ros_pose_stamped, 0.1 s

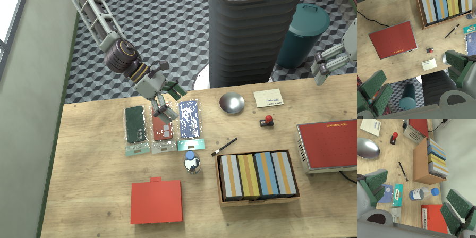R 539 -322 225, 47 62 -64, 88 -23 42, 112. L 584 85 396, 0 0 -100, 0 -100 0, 112. Camera 896 -257 897, -43 -9 -90, 5 99 -12
right_pose: {position: {x: 0.5388, y: -0.3225, z: 0.2251}, orientation: {x: -0.661, y: -0.617, z: -0.421, w: 0.074}}
right_gripper: {position: 0.1119}
left_pose: {position: {x: 0.5840, y: 0.0849, z: 0.3956}, orientation: {x: -1.000, y: 0.000, z: 0.001, w: 0.001}}
left_gripper: {position: 0.1120}

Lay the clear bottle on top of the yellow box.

right_pose: {position: {x: 0.5512, y: -0.3238, z: 0.2116}, orientation: {x: -0.703, y: -0.545, z: -0.451, w: 0.077}}
left_pose: {position: {x: 0.5839, y: 0.0849, z: 0.3957}, orientation: {x: -1.000, y: 0.000, z: 0.000, w: 0.001}}
